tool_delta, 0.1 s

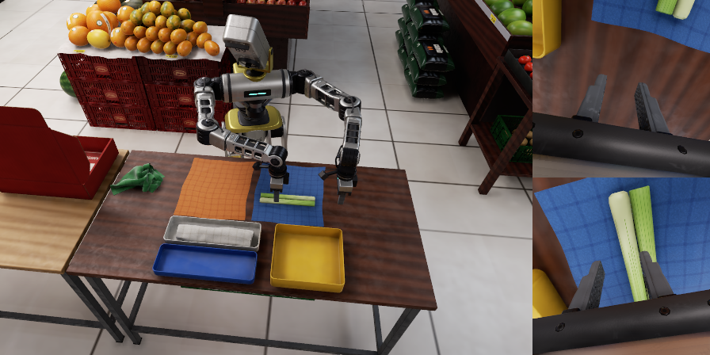R 44 1090 954, 1 100 0, 9 0 100, 44. L 286 1042 897, 0 100 0, 9 0 100, 36. Base. Camera 1159, 0 72 69, 100 0 0

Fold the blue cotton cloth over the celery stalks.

R530478497499501500495 L533487521500500500500 B500500500
